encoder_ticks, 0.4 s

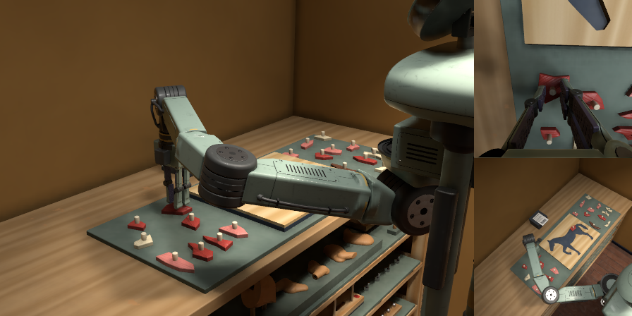R joints -55 101 83 86 79 98 56, 773 102 49, -1 0 -100, -100 -2 1, 26. Torso joints 586. Base. Camera -169 979 617, 61 -72 -34, -76 -65 0
1425,3198,2988,3029,2944,3166,2684,26,586,0,0,2048

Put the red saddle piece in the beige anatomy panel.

1424,3193,2992,3033,2949,3161,2683,0,586,0,0,2048
